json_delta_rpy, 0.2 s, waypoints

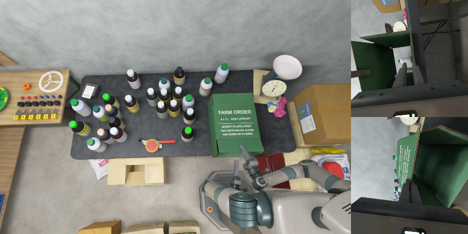R 395 53 979, 92 17 -36, -37 1 -93, 4. L 312 37 765, 98 -19 -1, -1 0 -100, 19. Base. Camera 184 495 2279, 33 1 -95, -3 -100 -2

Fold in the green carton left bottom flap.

{"right": {"position": {"x": 1.6, "y": 0.3, "z": -8.1}, "rotation": {"roll": 0.0, "pitch": 2.6, "yaw": 0.0}, "grip": 0.00}, "left": {"position": {"x": -2.5, "y": 74.8, "z": 23.4}, "rotation": {"roll": -0.5, "pitch": -0.2, "yaw": 2.0}, "grip": 0.11}, "base": {"forward": 0.2, "left": 0.0, "turn_left": 0.0}}
